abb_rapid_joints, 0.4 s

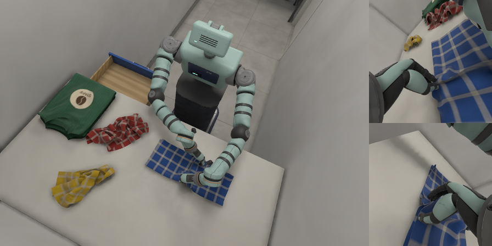R joints 92 8 -50 60 92 -78 9, 574 176 840, 0 0 -100, 27 96 0, 45, tips 13 11 105, 18 68 105, 3 68 105. L joints 86 36 -30 46 111 -97 -21, 709 166 868, 0 0 -100, -38 92 0, 0, tips 14 -29 105, 18 -41 105, 3 -39 105. Torso joints 134. Base. Camera 935 153 1898, -44 -11 -89, -42 90 10
T_ROB_R: MoveAbsJ [92.1,8.3,-50.0,59.6,92.0,-77.5,9.0], vmax, fine, tool0;
T_ROB_R: g_MoveTo 44.5;
T_ROB_R: Set_thumb [12.7,10.8,104.5];
T_ROB_R: Set_index [18.0,68.0,105.1];
T_ROB_R: Set_middle [3.2,67.7,105.4];
T_ROB_L: MoveAbsJ [85.6,36.4,-29.8,45.9,111.4,-96.7,-20.7], vmax, fine, tool0;
T_ROB_L: g_MoveTo 0.0;
T_ROB_L: Set_thumb [13.6,-29.0,104.6];
T_ROB_L: Set_index [17.7,-41.2,105.2];
T_ROB_L: Set_middle [3.2,-38.6,105.3];
Set_torso [133.6];
Set_base [0.0,0.0,0.0];

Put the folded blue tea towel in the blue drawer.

T_ROB_R: MoveAbsJ [91.4,8.2,-50.2,59.5,91.5,-76.9,8.6], vmax, fine, tool0;
T_ROB_R: Set_thumb [12.8,10.4,104.3];
T_ROB_R: Set_index [18.0,68.2,105.2];
T_ROB_R: Set_middle [3.2,67.9,105.4];
T_ROB_L: Set_thumb [18.6,-66.7,82.6];
T_ROB_L: Set_index [14.6,-16.0,90.1];
T_ROB_L: Set_middle [5.2,-25.6,96.9];
